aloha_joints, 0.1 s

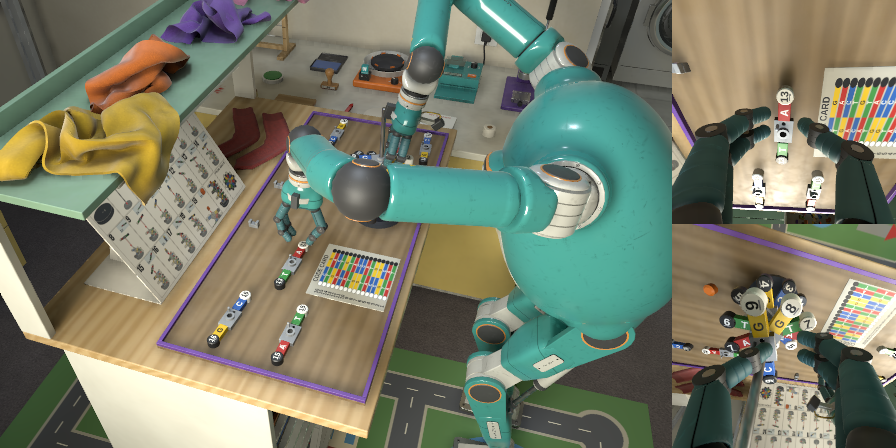R joints 138 48 -92 122 100 -71 -5, 394 -2 187, 24 5 -97, -28 96 -2, 26, tips 0 -21 143, 12 22 147, -12 22 146. L joints 116 57 -98 94 -83 73 -125, 546 173 65, 6 8 -99, -100 8 -5, 29, tips 0 24 146, 12 -22 147, -12 -23 147. Torso joints 419. Base. Camera 185 1049 930, 23 -72 -66, -95 -30 0
[2.025, 0.998, -1.719, 1.633, -1.454, 1.279, -2.187, 0.23, 0.000, 0.024, 0.146, 0.012, -0.022, 0.147, -0.012, -0.023, 0.147, 2.415, 0.837, -1.608, 2.123, 1.738, -1.247, -0.090, 0.21, 0.000, -0.021, 0.143, 0.012, 0.022, 0.147, -0.012, 0.022, 0.146, 0.419, 0.000, 0.000, 0.000]

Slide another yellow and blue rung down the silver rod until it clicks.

[2.030, 1.000, -1.717, 1.632, -1.453, 1.282, -2.188, 0.23, 0.000, 0.024, 0.146, 0.012, -0.023, 0.147, -0.012, -0.022, 0.146, 2.408, 0.852, -1.596, 2.118, 1.762, -1.244, -0.115, 0.25, 0.000, -0.027, 0.148, 0.012, 0.023, 0.147, -0.012, 0.023, 0.146, 0.418, 0.000, 0.000, 0.000]
